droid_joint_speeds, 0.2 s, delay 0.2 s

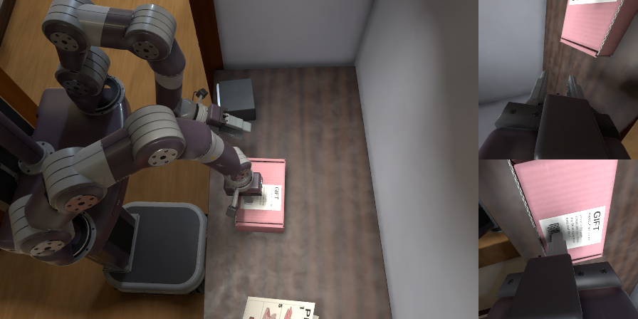R joints -26 47 19 92 -13 16 -50, 454 -9 73, 12 -1 -99, 99 -3 12, 0. L joints -5 16 67 110 3 -70 -89, 430 168 140, 85 -2 -53, -53 1 -85, 40. Torso joints 820. Base. Camera 507 -382 1119, -8 42 -90, 100 5 -6

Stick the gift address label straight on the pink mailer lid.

[0.47, -0.31, -0.06, 0.30, 0.36, 0.12, -0.81, 0.76, -0.01, 0.00, 0.00, 0.00, 0.01, 0.00, 0.00, 0.58, 0.000, 0.000, 0.000, 0.00]
